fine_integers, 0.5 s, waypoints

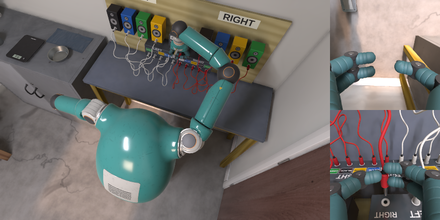R 523 -22 1102, 19 0 -98, -3 100 0, 4, tips 0 -13 130, 12 6 131, -12 10 132. L 195 345 537, -1 0 -100, 1 100 0, 26, tips 0 22 130, 12 -21 131, -12 -21 131. Base. Camera -243 -223 1978, 43 16 -89, 36 -93 1
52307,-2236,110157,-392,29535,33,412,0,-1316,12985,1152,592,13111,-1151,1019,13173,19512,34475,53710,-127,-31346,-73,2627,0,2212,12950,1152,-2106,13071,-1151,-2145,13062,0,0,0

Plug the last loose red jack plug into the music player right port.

54016,-2229,110157,85,29532,-2,0,0,-214,12280,1152,-328,12504,-1151,18,12570,19532,34436,53709,-116,-31298,-147,2660,0,2205,12952,1151,-2205,13013,-1151,-2259,13020,0,-1,0
